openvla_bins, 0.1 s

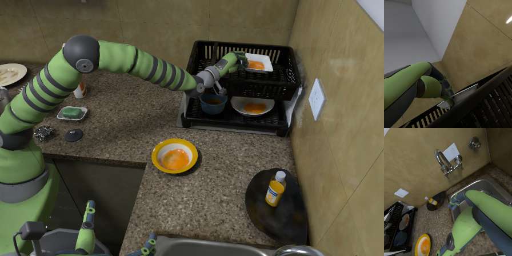R -141 188 552, 16 -27 95, 86 52 0, 118, tips 15 -28 141, 23 110 144, 6 110 144. L 202 -237 1105, 64 -4 76, -37 86 35, 0, tips 14 -33 146, 22 -47 144, 6 -49 144. Camera 1714, 0 -73 -68

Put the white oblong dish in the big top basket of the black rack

128 128 128 128 128 128 255 128 128 128 128 128 128 128 128 128 128 129 129 126 127 129 0 128 128 128 128 127 129 128 128 128
